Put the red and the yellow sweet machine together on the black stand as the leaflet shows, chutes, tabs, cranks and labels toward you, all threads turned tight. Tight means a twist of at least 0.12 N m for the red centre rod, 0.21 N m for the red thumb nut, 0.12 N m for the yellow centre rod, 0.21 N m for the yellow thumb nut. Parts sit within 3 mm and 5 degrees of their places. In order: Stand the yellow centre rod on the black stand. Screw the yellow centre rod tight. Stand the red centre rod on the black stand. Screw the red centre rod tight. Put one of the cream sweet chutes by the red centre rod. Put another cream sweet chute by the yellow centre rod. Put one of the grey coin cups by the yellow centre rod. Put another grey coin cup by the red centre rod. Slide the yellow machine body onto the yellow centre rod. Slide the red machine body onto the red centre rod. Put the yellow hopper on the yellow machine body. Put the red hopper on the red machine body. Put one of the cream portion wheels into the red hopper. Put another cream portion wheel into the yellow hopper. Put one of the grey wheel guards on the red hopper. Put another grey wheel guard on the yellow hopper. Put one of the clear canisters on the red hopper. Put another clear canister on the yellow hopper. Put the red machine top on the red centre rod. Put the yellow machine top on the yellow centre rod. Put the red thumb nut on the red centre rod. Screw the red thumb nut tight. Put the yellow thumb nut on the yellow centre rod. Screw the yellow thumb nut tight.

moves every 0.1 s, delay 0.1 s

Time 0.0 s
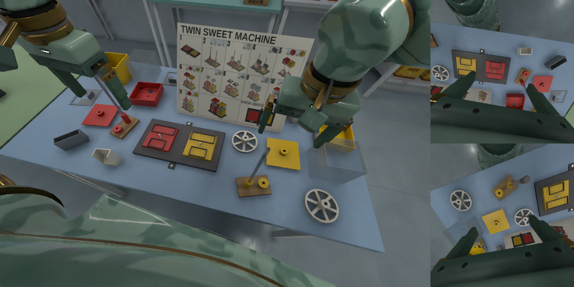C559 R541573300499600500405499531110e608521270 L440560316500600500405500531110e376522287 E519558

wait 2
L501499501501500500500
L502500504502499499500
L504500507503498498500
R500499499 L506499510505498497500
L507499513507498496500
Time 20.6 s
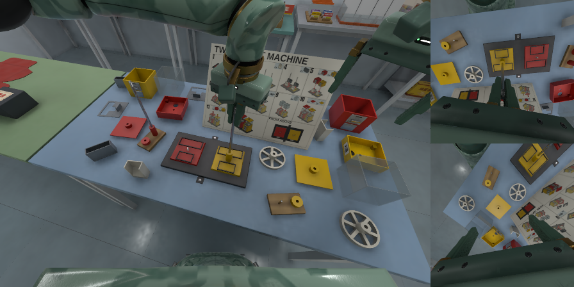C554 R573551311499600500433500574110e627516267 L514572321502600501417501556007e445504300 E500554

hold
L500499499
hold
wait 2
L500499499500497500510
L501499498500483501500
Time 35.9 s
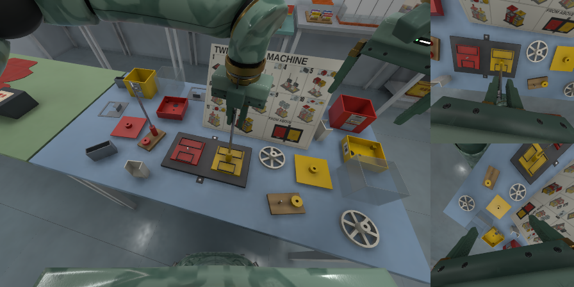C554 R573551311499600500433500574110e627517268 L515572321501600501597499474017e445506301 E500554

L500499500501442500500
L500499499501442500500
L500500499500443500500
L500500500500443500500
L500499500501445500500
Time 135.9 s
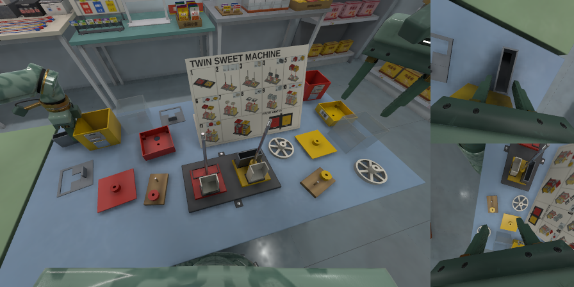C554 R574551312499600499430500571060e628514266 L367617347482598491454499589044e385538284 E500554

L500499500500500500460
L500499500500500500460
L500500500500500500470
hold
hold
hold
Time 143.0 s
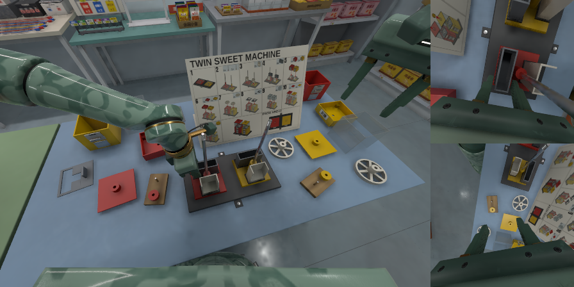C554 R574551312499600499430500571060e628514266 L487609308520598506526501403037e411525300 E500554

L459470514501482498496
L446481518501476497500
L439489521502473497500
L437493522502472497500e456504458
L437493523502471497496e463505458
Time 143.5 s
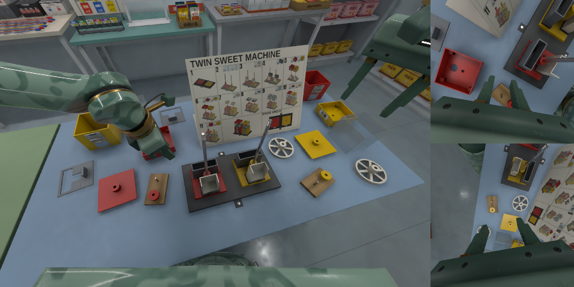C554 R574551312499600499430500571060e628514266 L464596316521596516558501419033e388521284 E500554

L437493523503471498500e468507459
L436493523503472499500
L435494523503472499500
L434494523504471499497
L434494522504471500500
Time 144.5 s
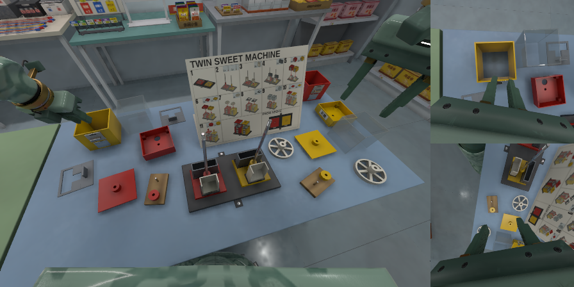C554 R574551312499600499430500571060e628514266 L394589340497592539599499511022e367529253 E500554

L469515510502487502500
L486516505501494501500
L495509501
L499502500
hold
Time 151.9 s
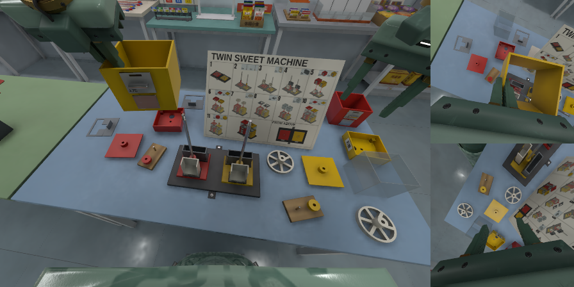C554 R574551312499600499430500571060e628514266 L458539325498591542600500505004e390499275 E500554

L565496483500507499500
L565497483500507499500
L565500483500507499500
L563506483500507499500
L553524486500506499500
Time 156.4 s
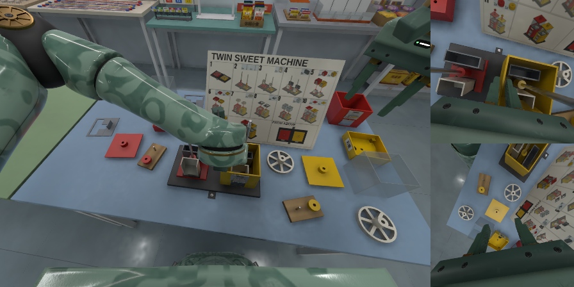C554 R578553314496600498441500581053e629516265 L508600313507591541599498487014e439524306 E500554

R542521528498543508500 L465461484494500501500
R542522531500545508494 L454467480492500501500
R540522534501546508500 L448471480492500502500
R538521537503546509495 L445473482491500502500
R536521541505545508500 L444473487490499502500
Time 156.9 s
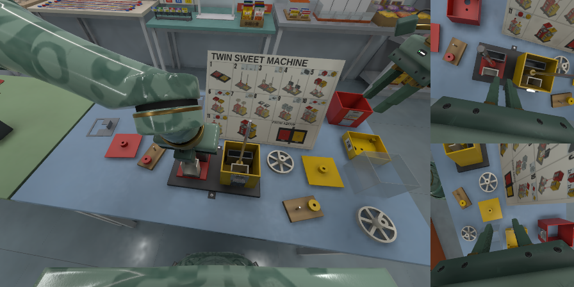C554 R600565330480598503516500599042e633526261 L488580305506595532599498487014e416512299 E500554

R533521545506545507495 L444473493490499502500
R528521550508546506500 L444473499490500503500
R524521553509546505495 L444473504490500503500
R522521555510546504500e489508522 L445473509490500502500
R520521557510545502496 L447473513491499502500
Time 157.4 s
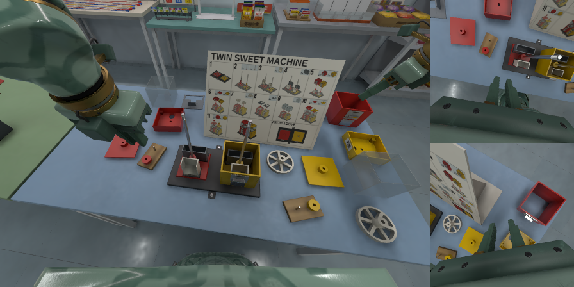C554 R617577356481593531585500552027e631533266 L458565302503599516599499487014e386510278 E500554

R518523555510543500500 L450475516492499502500
R515527549510538499500 L455478517492500502500
R510527532508525499500 L465483514494500502500
R504523515504512499500 L477488509496500501500
R501512505502504499500 L488493504
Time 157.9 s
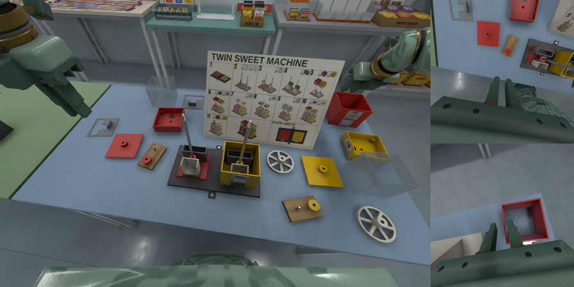C554 R626592381508587548599500484023e620540281 L433553310502600502599498487014e377510264 E500554

hold
hold
hold
R499509501501500500500
R499519502
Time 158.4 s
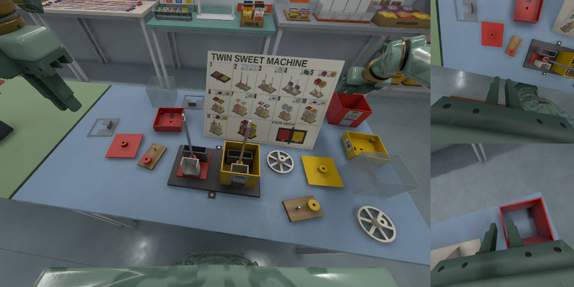C554 R626595383510586550598500480023e619542283 L430552311501600500599499487014e376509264 E500554

R499524502
R500524501
R500519500
R500512500
R500506499
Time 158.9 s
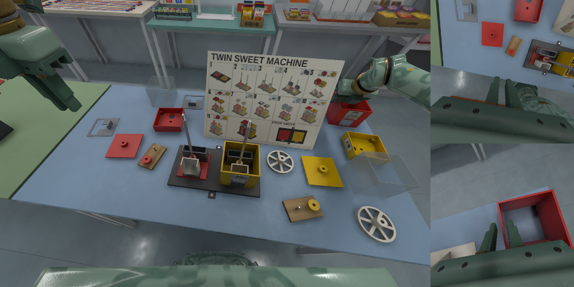C554 R626607384510586550598500480023e617547284 L430552311501600500599499487014e376509264 E500554

hold
hold
R500499500500500500477
hold
R500500500
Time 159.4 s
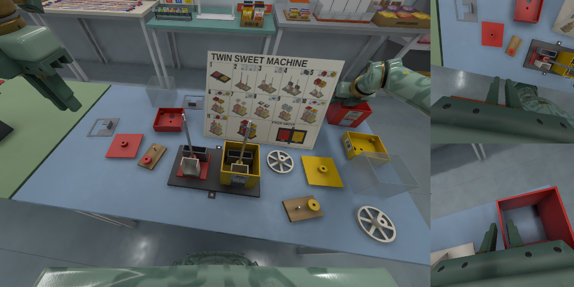C554 R626609384510586550598500480023e616548285 L430552311501600501599499487014e376509264 E500554

hold
hold
hold
hold
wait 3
R500486499
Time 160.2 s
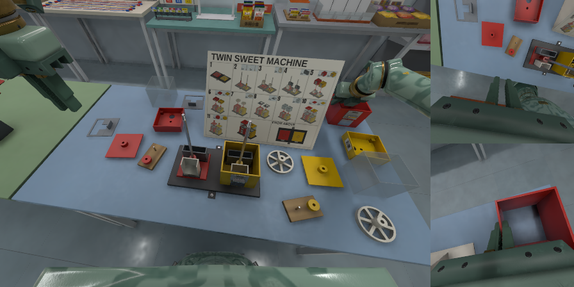C554 R626609384510586550598500480004e616548285 L430552311501600500599499487014e376509264 E500554

R500471499
R500454500
R499443500
R499435499
R500433499
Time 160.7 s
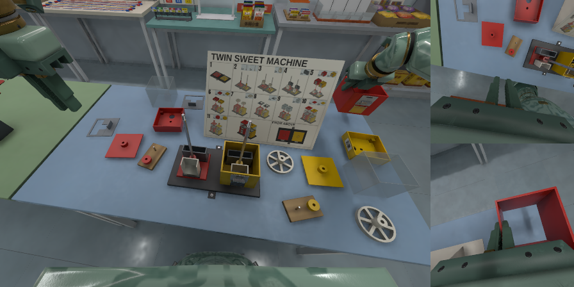C554 R626584383510586550598500480004e619537283 L430552311501600500599499487014e376509264 E500554

R500432499
R499432499
R495433498
R489435495
R473446489
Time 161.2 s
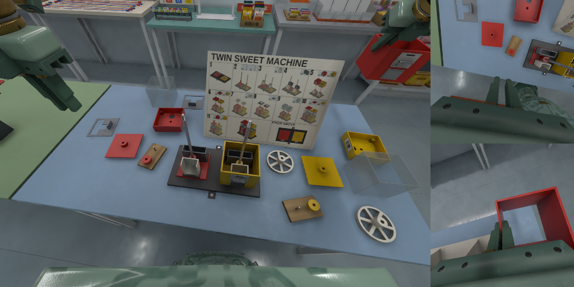C554 R624549382510586550598500480004e615521285 L430552311501600500599499487014e376509264 E500554

R457459483500499500500
R446475478
R440487475500499500500
R439493474
R438494474499498500500
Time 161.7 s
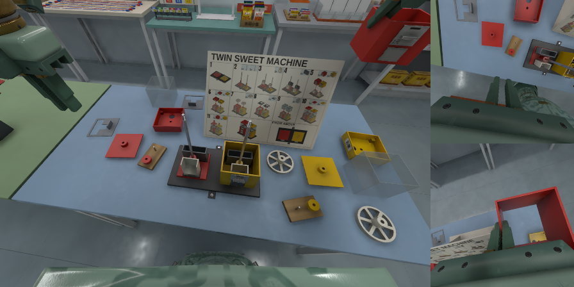C554 R599536372510586551598500481004e617515280 L430552311501600500599499487014e376509264 E500554

R437494475e492488502
R436494475e488486506 Le502497499
R437494474500499500500e485487508
R438494474
R438495474499498500500
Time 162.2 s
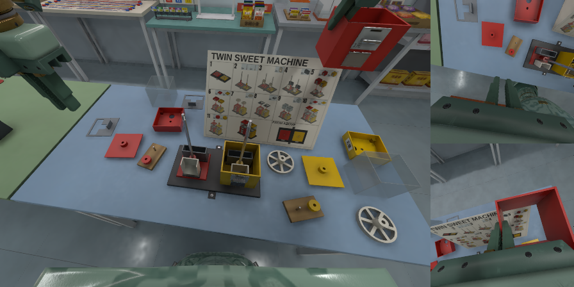C554 R566533358509586551598500483004e613508282 L430551311501600500599499487014e376508263 E500554

R437494474
R437494474
R438494474500499500500
R438493474
R438493474
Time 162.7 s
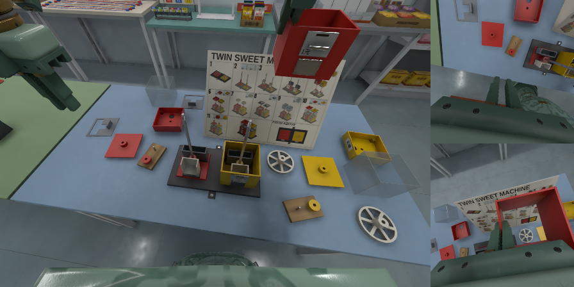C554 R533530344508586550599500484004e596500290 L430551311501600500599499487014e377508263 E500554

R437494474500499500500
R438494474500498500500
R439494474
R439494474
R438495475501498500500
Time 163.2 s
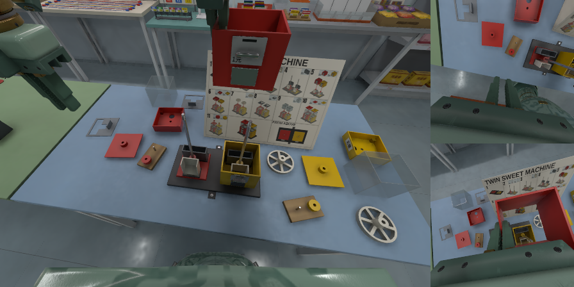C554 R499527330507586550599500486004e569492294 L430551311501600500599499487014e377508263 E500554

R439500475
R446516477
R456533482
R474550490
R490561496e491537519
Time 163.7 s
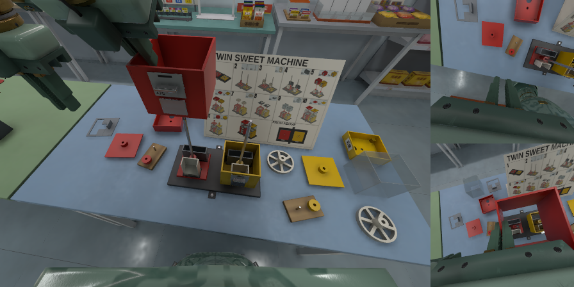C554 R471537318507586551599500487004e541493291 L430551311501600501599499487014e377508263 E500554

R498566499
R500565499499499500500
R501562498
R501556499 L500499499
R501544499
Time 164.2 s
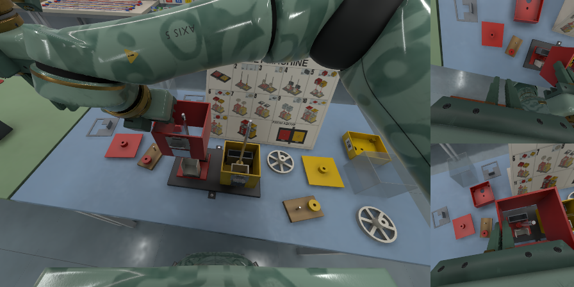C554 R470572318506586550599500488004e538514300 L430551311501600501599499487014e377508263 E500554

R501529499
R500514498
hold
hold
R501498500
hold
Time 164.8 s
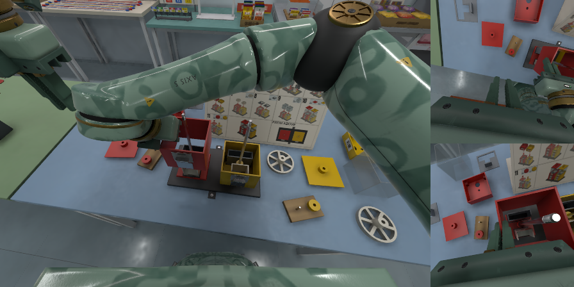C554 R470583318506586550599500488004e537523302 L430551311501600501599499487014e377508263 E500554

hold
R501510500500500499500
R501522501
R500530501
R500532500
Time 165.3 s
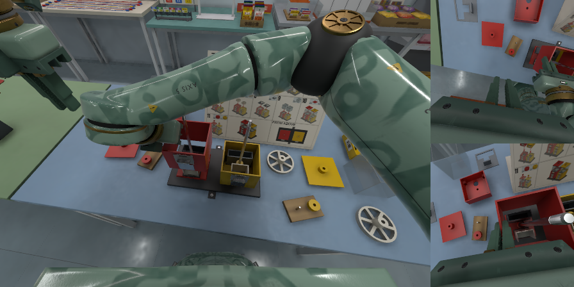C554 R470588318506586550599500488004e536526303 L430551311501600501599499487014e377508263 E500554

R501529499
R501522498
R500512498
R500503499
hold
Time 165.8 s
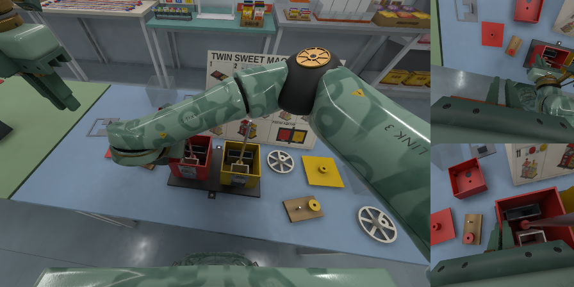C554 R470602318506586550599500487004e535534303 L430551311501600500599499487014e377508263 E500554

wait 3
R500499500
R500501500
R500502499
R500503499
R500503499
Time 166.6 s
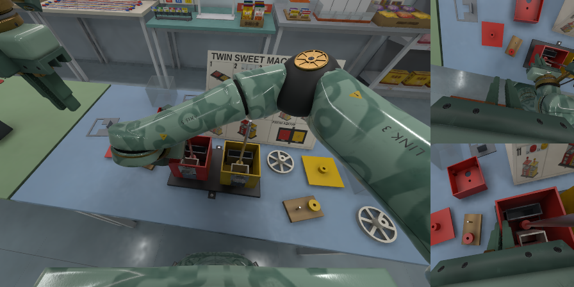C554 R470603319506586550599500487004e535535303 L430551311501600500599499487014e377508263 E500554

R500503499
R500504500
R500504500
hold
hold
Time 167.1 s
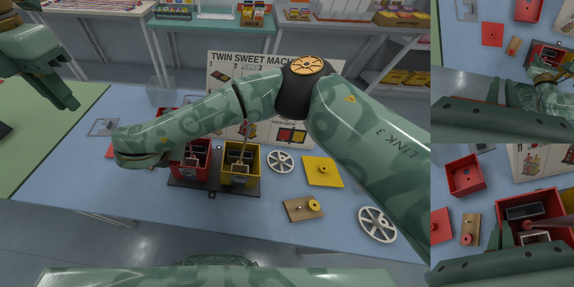C554 R469605319506586550599500487004e534537303 L430551311501600501599499487014e377508263 E500554

hold
hold
R501500499
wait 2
R501500499500500500510
R501498499
R500487500
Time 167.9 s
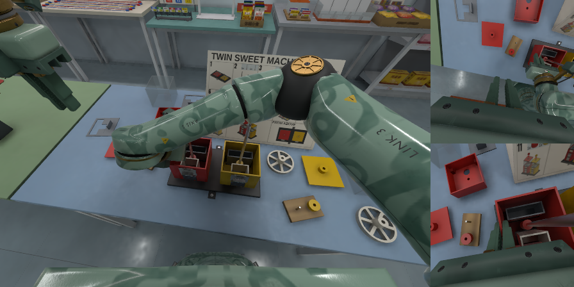C554 R470605319506586550599500487014e535537303 L430551311501600501599499487014e377508263 E500554

R500472500
R500456500
R500444500
R500437500e505464496
R500434500
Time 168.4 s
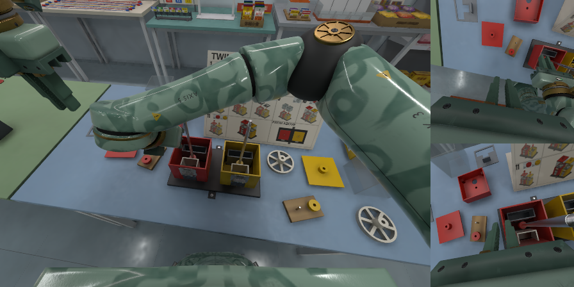C554 R470587319506586550599500488014e537525303 L430551311501600500599499487014e377508263 E500554

R501434500
R503435500500501500500
R516441502500505500500
R532452505500509500500
R548478508499513500500
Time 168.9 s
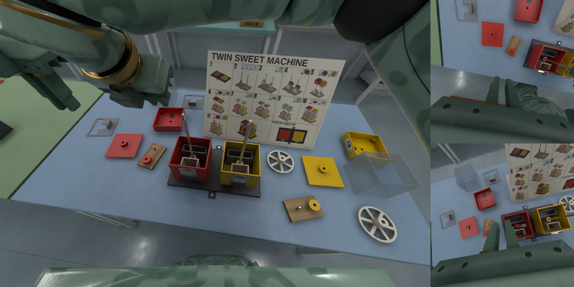C554 R475550319508586550599501483014e545501297 L430551311501600500599499487014e377508263 E500554

R560503510499517500503
R565517511499518500500
R566522510498518500500
R565523510498518500500e550516505
R565523509498518500500
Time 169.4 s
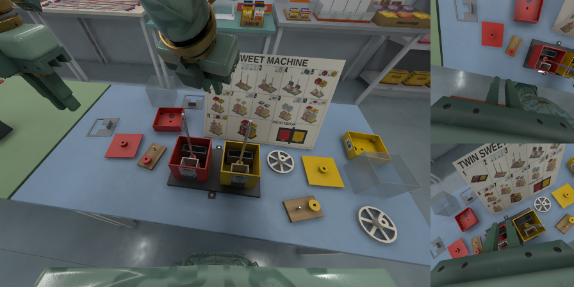C554 R507553325521588543589501455017e571504300 L430551311501600501599499487014e376508263 E500554

R564523509499518500500
R564523509499518499500
R564523509499518500500
R564523508499518500500
R565523509499518500500
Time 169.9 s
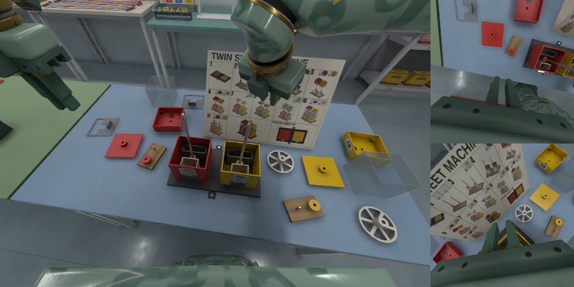C554 R541565331532589533569501428017e596512295 L430551311502600501599499487014e377508263 E500554

R564523509499518500500
R563523508499518500500
R563523508499517500503
R563523509499517500500
R563522508500518501500
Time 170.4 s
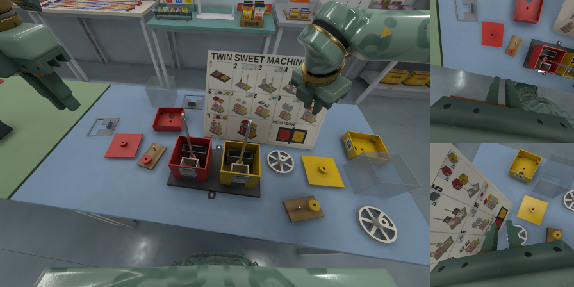C554 R572576336539590520545500411020e612519287 L430551311501600501599499487014e376508263 E500554

R563522508500518501500
R563523509500517500500
R563523509500517500500
R563523508500517500500
R563523508500517500500
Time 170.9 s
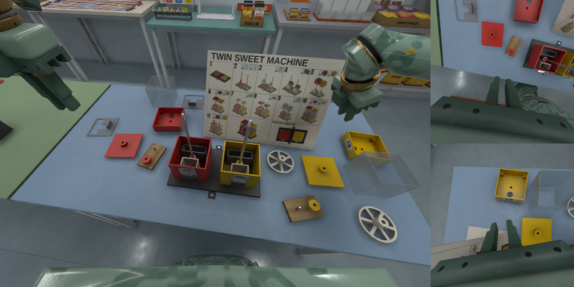C554 R606587341541591506514500401020e623528278 L430551311501600501599499487014e376508263 E500554

R562523508501517500500
R557525508501516500500
R549528507500514500500
R532528504500509499500
R515525501
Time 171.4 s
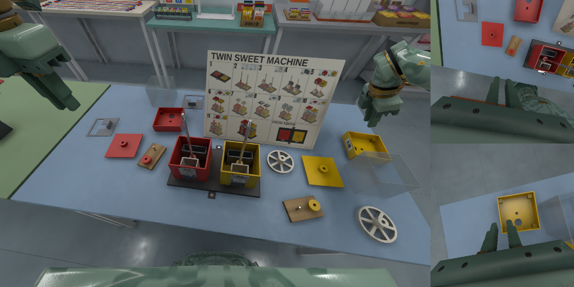C554 R638602346539592492482499402020e622538280 L430551311501600501599499487014e376508263 E500554

R506515500501501499500
hold
hold
hold
R499510499
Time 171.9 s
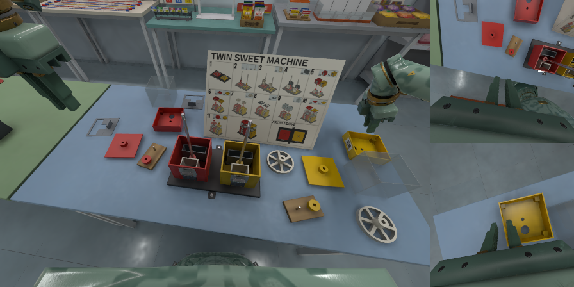C554 R641607347539592492480500402020e621540281 L430551311501600501599499487014e376508263 E500554

R499519500
R499522500500499499500
R499522500
R500518499
R500512499
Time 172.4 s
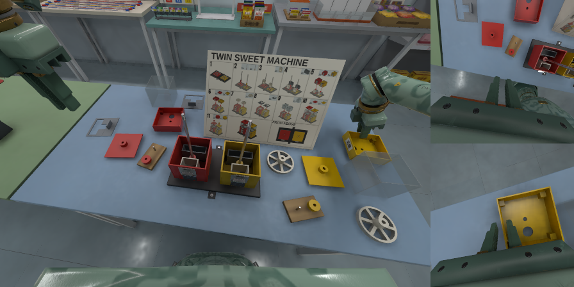C554 R640617347540591492480499402020e619545282 L430551311501600500599499487014e376508263 E500554

R500505500
R500501500
hold
R500499499500500500480
hold
R500500500
hold
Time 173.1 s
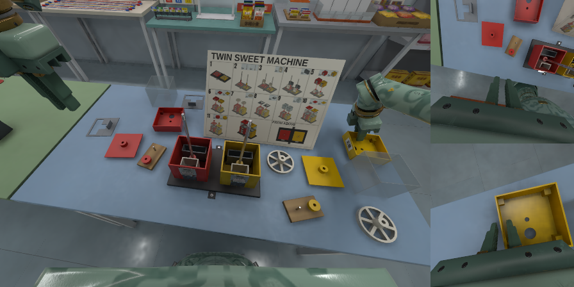C554 R640620347540591492480500402020e619547282 L430551311501600501599499487014e376508263 E500554

hold
hold
hold
hold
R500487499
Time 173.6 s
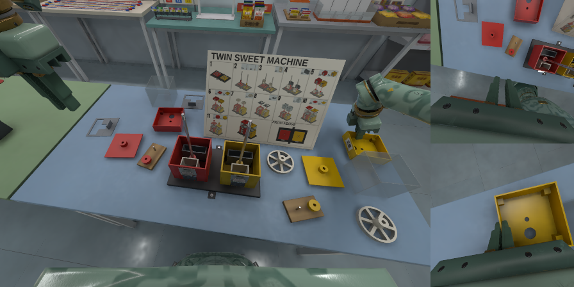C554 R640620347540591492480500402002e619547282 L430551311501600501599499487014e376508263 E500554

R500473499
R500457500
R499446499500500500500
R491440498500497500500
R482441496499493500500
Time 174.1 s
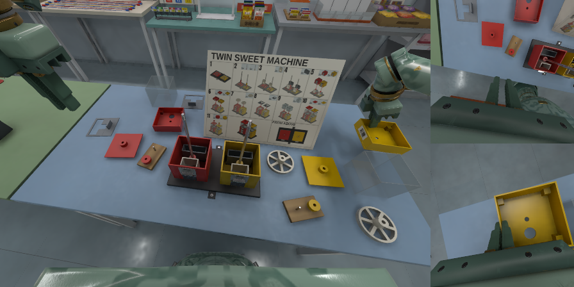C554 R640600346540591493482501402002e622538280 L430551311501600500599499487014e376508263 E500554

R467450492499488500500
R454461490499483500500
R446471488499479500500
R441477488499477501500
R440479488499477501500e498485499
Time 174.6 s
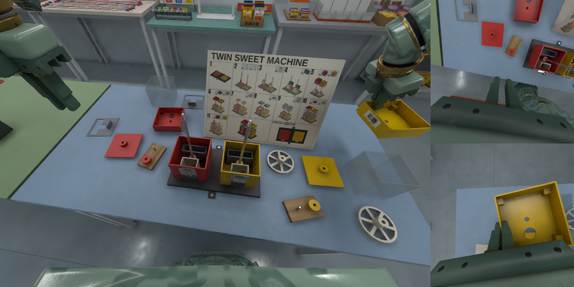C554 R614576341541591507516501401002e626525273 L430551311501600500599499487014e376508263 E500554

R439479487499477501500e494484504
R438479487499476501500
R438480487499476500500
R438480488500476500500
R438479488500476501500
